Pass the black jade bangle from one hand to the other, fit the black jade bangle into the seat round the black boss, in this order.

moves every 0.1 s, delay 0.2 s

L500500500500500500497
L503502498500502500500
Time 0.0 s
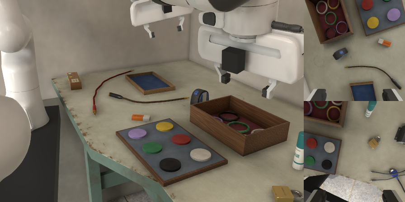C523 R546557389510598514567504425080e449471314 L512551502522596484404519481080e388468500

L508506496501505501490
L516512493503509502500
L524517489504514502486
L528520486505517502500
L529520485505517503493
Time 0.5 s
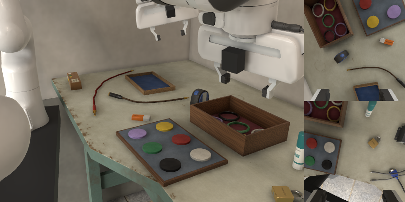C523 R546557389510598514567504425080e449471314 L519556499518597485402517496063e397468502

L530520485505517503500
L530521486504517502493
L529521486504517502500
L529520486505517502493
L530521486505517502500
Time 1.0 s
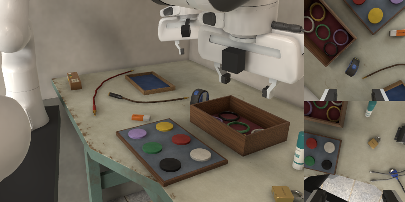C523 R545557389510598514567504425080e449471314 L535567491507599489405510530049e420475506

L530521486505517502493
L530521486505517502500
L530521486504517502493
L530521486504517502500
L530520486505517502494
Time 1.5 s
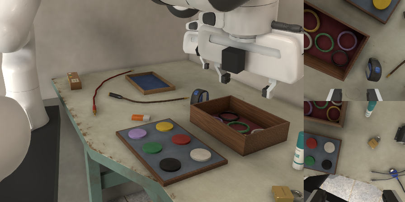C523 R546557389510598514567504425080e449471314 L552579484499600497420501560028e441488506

L529520486505517502500
L528520487504516502500
L522516489504513502500
L515510492503509501500
L509504495501505500500
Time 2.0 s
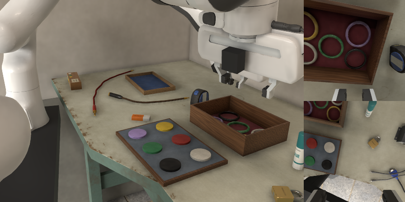C523 R546557389510598514567504425080e449471314 L567589477494600507442491581022e457508501

L504502500500501499497
L500501500500500499500
hold
hold
L500500500
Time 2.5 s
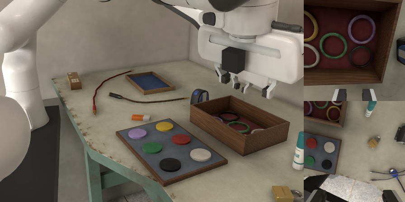C523 R546557389510598514567504425080e449471314 L569591476495600508446491584022e458511500

hold
hold
L500507500
L500516500
L499529500
L499535500
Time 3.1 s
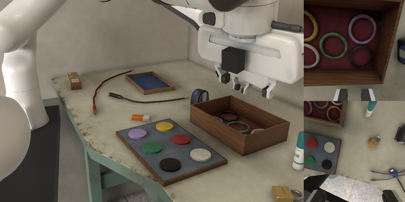C523 R546557389510598514567504425080e449471314 L569594476495600508446491584019e459512500

L499536500
L499532500
L499525500
L500519500
L500512500
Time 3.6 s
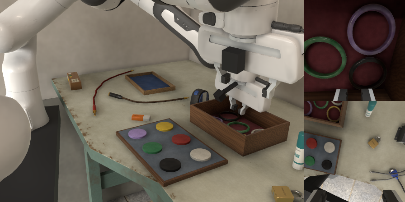C523 R546557389510598514567504425080e449471314 L569611476495600508446491584019e462519500

L501505500
L500502500
L500503500
L500503501
L500502500500500500481
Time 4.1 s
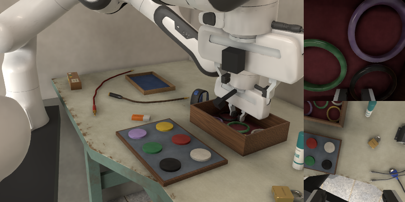C523 R546557389510598514567504425080e449471314 L569615476495600508446491584019e463521500

L497502499
L495502497
L496501497
hold
hold
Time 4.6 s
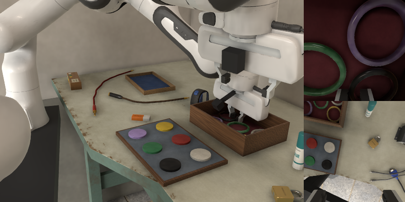C523 R546557389510598514567504425080e449471314 L568616475495600508446491584007e463520499

hold
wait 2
R502499503501502502500 L500496500
R503498506502505504500 L500489500
R506497511502508507500 L501475499
R508496514503511509500 L501462498
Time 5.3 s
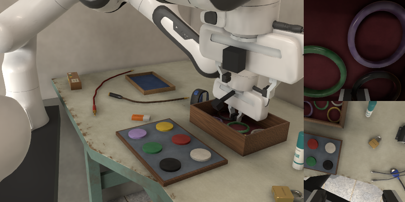C523 R546557390507599515564507423080e450471316 L568614475495600508446491584007e462519500

R509495517504512510500 L501453495497500498500
R508495516504513510500 L498451492494500497500
R509495516503513510500 L496456490490500494500e484470513
R510494517503512510500 L495466488487499492500e482471517
R509493518504512509500 L494474489484499491500
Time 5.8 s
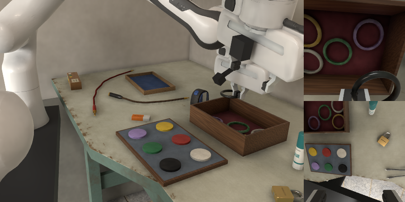C523 R551554398493597521541522412080e452470335 L567591471501600499446501584007e455505502

R509494517504513509500 L494477487484500490500
R510495515504513510500 L494479488484500490500
R510496517504512511500 L494479488484500490500
R510495516505513511500 L494478490484500490500
R510495516505513510500 L494478488484500491500
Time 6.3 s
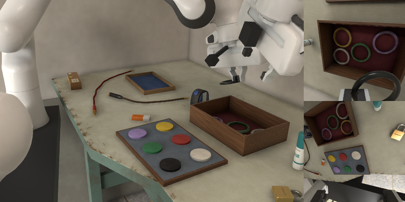C523 R556551408481593531514534407080e453475359 L564577465520594471449535578007e446493510

R509495516504512510500 L494479489485500491500
R509495517504512510500e513512515 L494479489485500491500
R508495516504513510500e512511512 L494478489484500491500
R507495515505513510500e511509508 L494478489484500491500
R506496515505513510500 L494479489484500491500
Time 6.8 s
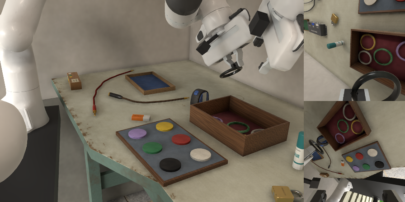C523 R560548418473586543484540410080e460482368 L560565458537576446458565564007e439488519

R504496516505513510500 L494478489484500490500
R502496517504513510500 L494478489484500490500
R500496516504513510500 L494478489484500491500
R498497516505512510500 L495478489484500491500
R496497516505512510500 L495477489484500490500
